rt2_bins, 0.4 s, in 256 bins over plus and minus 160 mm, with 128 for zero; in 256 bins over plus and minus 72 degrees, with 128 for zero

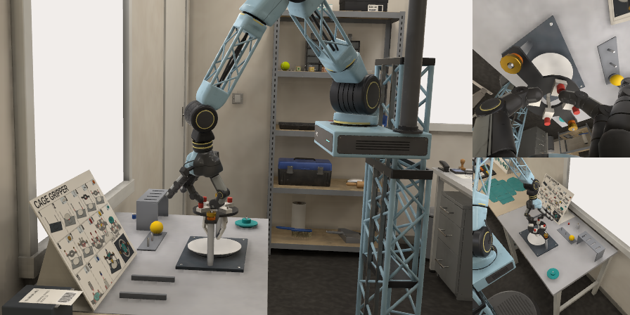R 556 248 174, -7 -19 -98, 78 -62 6, 27, tips 0 -27 158, 30 124 157, 0 23 156, -30 122 159. Base. Camera 515 1873 574, -3 -99 -15, -100 2 3

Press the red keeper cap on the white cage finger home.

0 129 128 129 128 128 128 200 128 128 128 128 128 128 128 130 130 128 128 128 128 128 128
